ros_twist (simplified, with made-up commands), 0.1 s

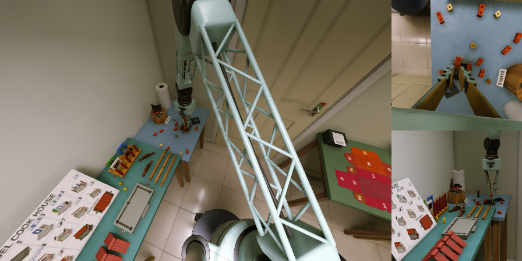R 634 532 95, 0 0 -100, 7 100 0, 16. Camera 46 235 944, 53 20 -82, 35 -94 0

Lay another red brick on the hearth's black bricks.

twist: {linear: {x: 0.170, y: 0.125, z: 0.006}, angular: {x: -0.02, y: 0.01, z: 0.18}}
gripper: {position: 0.009}
